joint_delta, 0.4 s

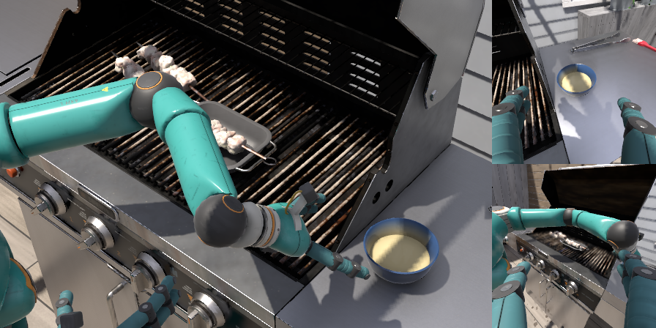R joints 46 50 26 140 112 -70 72, 344 -122 241, 21 97 -15, 96 -17 22, 126, tips 0 -75 146, 12 74 147, -12 74 147. L joints 119 35 -77 86 -134 100 1, 659 46 138, 75 33 -58, 35 -93 -8, 126, tips 0 75 145, 12 -74 147, -12 -74 147. Torso joints 417. Camera 500 -792 1078, 2 73 -68, 100 -6 -4

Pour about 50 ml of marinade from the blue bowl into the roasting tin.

R498499499500499500499500 L493362462250442448540500i500500500m500500500
